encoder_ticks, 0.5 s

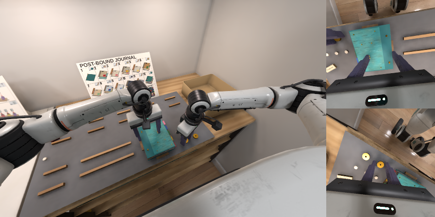R joints 70 58 -88 127 -107 84 -137, 346 -223 28, 0 0 -100, -44 90 0, 37. L joints 76 3 -86 84 -104 90 -97, 425 -60 55, 0 -3 -100, -6 100 -3, 87. Torso joints 358. Base. Camera 145 -28 527, 64 -24 -73, -35 -94 0
2849,2711,1045,3487,827,3006,490,37,2917,2086,1067,3001,870,3069,945,87,358,0,0,2048

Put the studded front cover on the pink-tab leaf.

2846,2712,1048,3487,828,3007,489,16,2917,2086,1067,3001,870,3069,945,98,358,0,0,2048
